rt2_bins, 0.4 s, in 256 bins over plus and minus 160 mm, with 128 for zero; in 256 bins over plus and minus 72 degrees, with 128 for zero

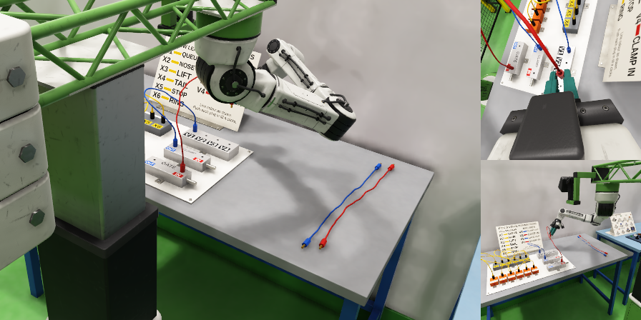R 777 212 1055, -30 65 -70, 93 37 -5, 14. Base. Camera -638 -563 1813, 75 39 -53, 50 -86 8

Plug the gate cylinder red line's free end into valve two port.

0 116 167 77 129 128 125 255 128 128 128
